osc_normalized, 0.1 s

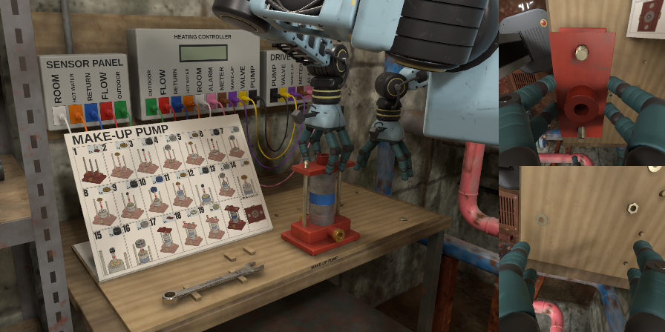R 358 -330 126, 1 0 -100, 100 2 1, 112, tips 18 -66 132, 19 66 132, -19 65 131, -19 -66 131. L 376 -56 197, -1 -1 -100, 97 -25 -1, 51, tips 18 33 130, 19 -34 131, -19 -34 131, -19 33 131. Base. Camera -110 757 464, 63 -73 -28, -76 -65 0

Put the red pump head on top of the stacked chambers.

[-0.068, 0.012, -0.063, 0.000, 0.000, 0.000, -0.66, 0.000, 0.016, 0.000, 0.000, -0.016, 0.000, 0.000, -0.016, 0.000, 0.000, 0.016, 0.000, -0.002, 0.003, -0.003, -0.001, -0.002, 0.008, 0.33, -0.003, 0.078, 0.019, 0.000, -0.125, 0.047, 0.000, -0.125, 0.047, 0.000, 0.122, 0.044, 0.000, 0.000, 0.000]
